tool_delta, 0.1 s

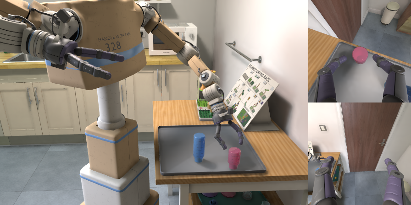R -97 155 595, 95 29 -7, -7 -1 -100, 126, tips 0 -74 146, 0 74 147. L 313 604 992, 28 75 -60, -91 0 -42, 66, tips 0 42 146, 0 -41 146. Base. Camera 713, -1 38 92, 100 2 0

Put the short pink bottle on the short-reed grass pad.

R500500500 L497501518500500500494t500495500i500505500 B500500500
